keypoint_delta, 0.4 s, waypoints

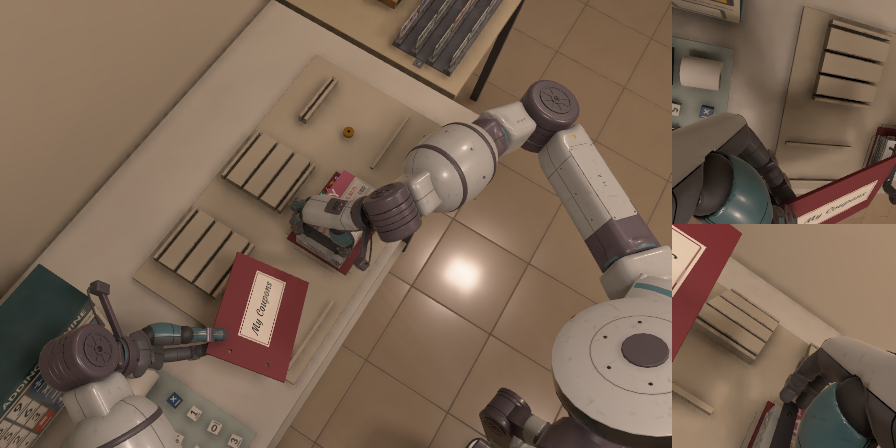R 85 1299 557, 1 100 0, -85 1 52, 83, tips 21 7 153, 30 108 155, 6 112 154. L -104 1170 314, 94 24 24, 26 -96 -6, 0, tips 20 -49 153, 29 -68 154, 6 -67 155. Base. Camera 1386, 8 91 41, 100 -9 0

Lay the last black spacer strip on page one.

R499513500488500507513500494t501514500i499491500m500493500 L500500500500501500500501500t499478491i500515494m500507496 B501500500
